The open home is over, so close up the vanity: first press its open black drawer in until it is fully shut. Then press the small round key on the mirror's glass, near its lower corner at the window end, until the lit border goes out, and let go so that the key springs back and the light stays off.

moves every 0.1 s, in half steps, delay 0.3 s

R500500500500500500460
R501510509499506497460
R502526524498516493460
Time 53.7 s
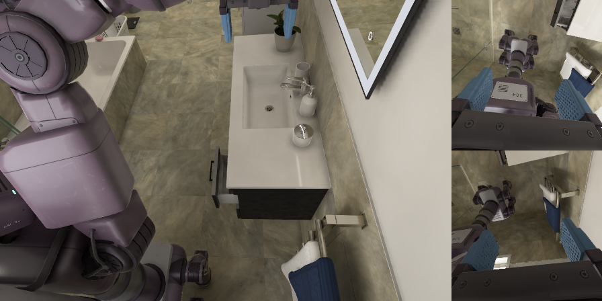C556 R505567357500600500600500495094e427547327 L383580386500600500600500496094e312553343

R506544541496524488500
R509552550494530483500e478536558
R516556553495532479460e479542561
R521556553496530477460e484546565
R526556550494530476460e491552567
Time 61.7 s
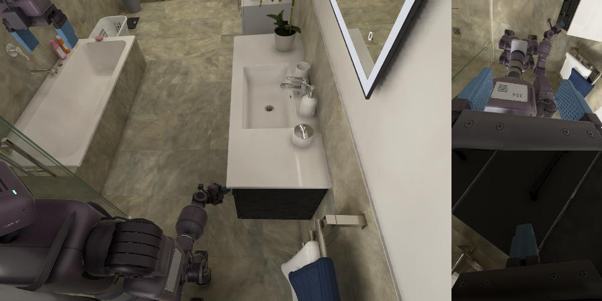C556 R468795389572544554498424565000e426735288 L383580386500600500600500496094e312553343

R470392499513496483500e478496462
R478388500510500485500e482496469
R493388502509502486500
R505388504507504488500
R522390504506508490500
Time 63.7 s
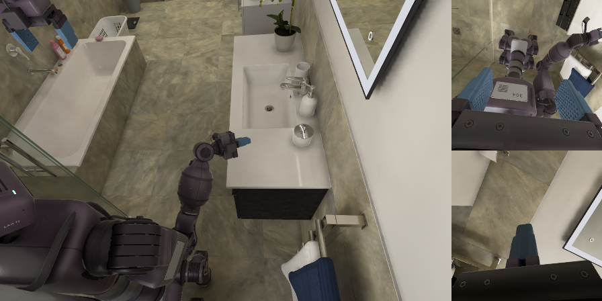C556 R504693394594514531492421561000e434731310 L383580386500600500600500496094e311553343

R566412508500510496500e556464566
R563412509501508496500e557460564
R561410508501508496500e556454560
R561410508501508496500e557450558
R562408506502508494500e555446557
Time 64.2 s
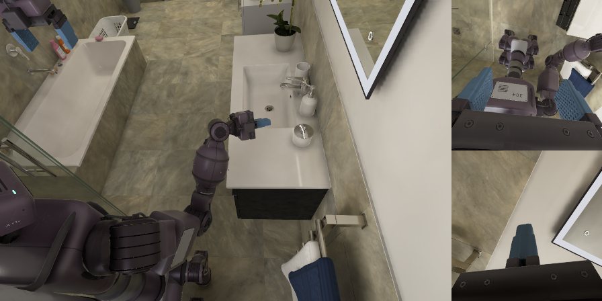C556 R522669396597512522496421562000e449722328 L383580386500600500600500496094e311553343

R561408508502508494500e554442555
R558406509504508495500e554436550
R559408508504510495500e552432548
R559408508502510494500e549428545
R559408508500510496500e548424542
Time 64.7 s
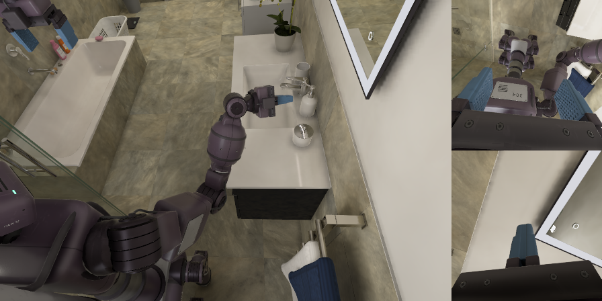C556 R539644398599507514497420560000e464707343 L383580386500600500600500496094e311553343

R559408508500510496500e548420537
R561410508500512494500e545418534
R566412508500514494500e544412530
R568418507500514496500e545410523
R569430505497510497500
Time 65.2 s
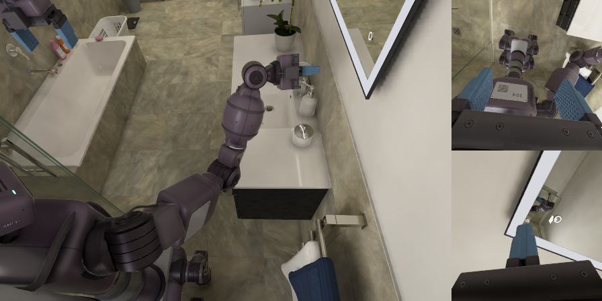C556 R555619400600503503500420560000e477686354 L383580386500600500600500496094e311553343

R567448504499506497500
R559470503
R549488501
R536498501
R526500499
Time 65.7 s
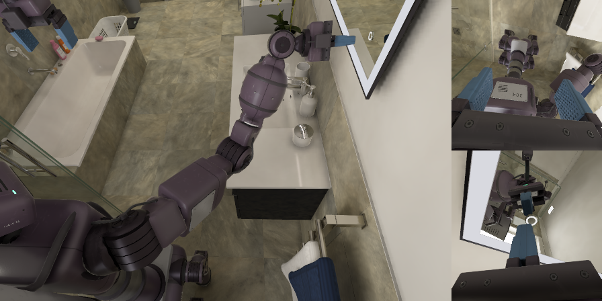C556 R574603400600500495504420560000e487665358 L383580386500600500600500496094e311553343

R519500501
R515500501
R515500501
R513500499
hold
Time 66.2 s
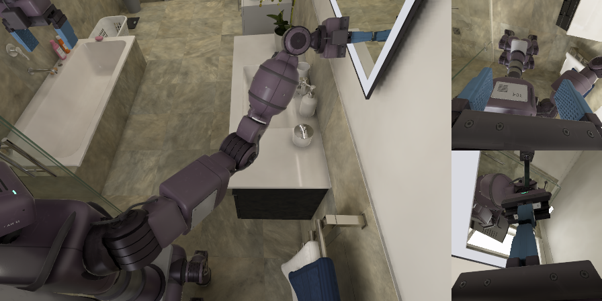C556 R581602400600500495503420560000e490661357 L383580386500600500600500496094e312553343

hold
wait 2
R496500500500500500540e501504496
R474500501500500500540e494514500
R437500502498500499540e476532508
R406500505498500499540e462542515
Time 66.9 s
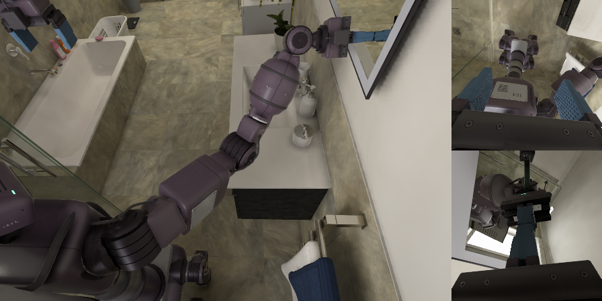C556 R581602400600500495503420560000e490661357 L383580386500600500600500496094e311553343

R397500506500500500540e458540516
R407500503500500500540e458532516
R431500501500500500540e468522511
R452502501500500500536
R476502502
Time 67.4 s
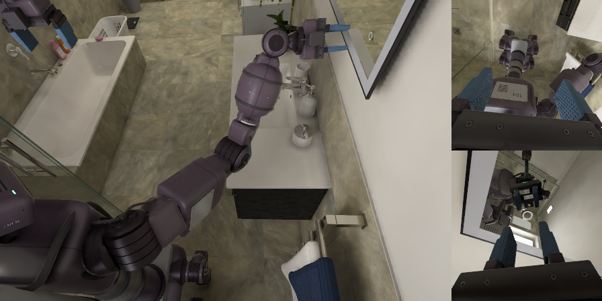C556 R561602401600500495503421561051e481670360 L383580387500600500600500496094e312553343

R493502502
hold
hold
hold
hold
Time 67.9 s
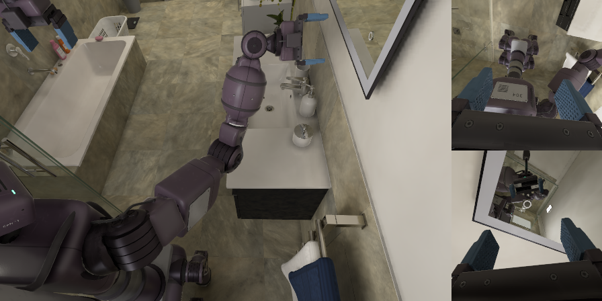C556 R553602402600500495503421561094e478672361 L383580387500600500600500496094e311553343

R500500500
hold
hold
hold
hold
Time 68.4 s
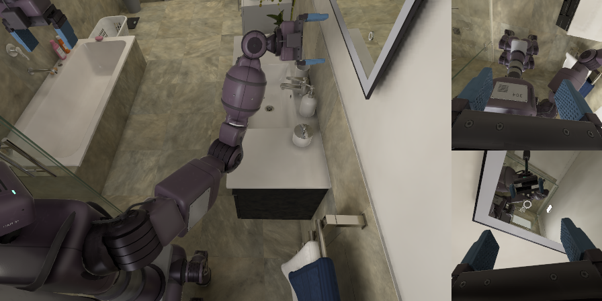C556 R553602402600500495503421561094e478672361 L383580386500600500600500496094e311553343

hold
hold
hold
hold
hold
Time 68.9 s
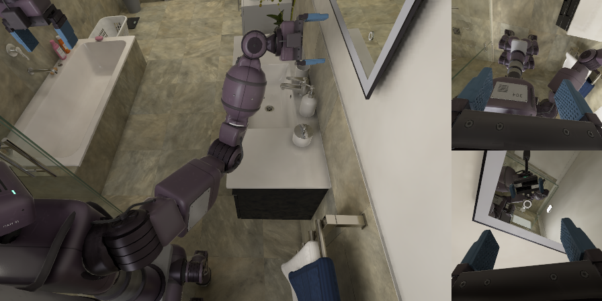C556 R553602402600500495503421561094e478672361 L383580386500600500600500496094e311553343

done
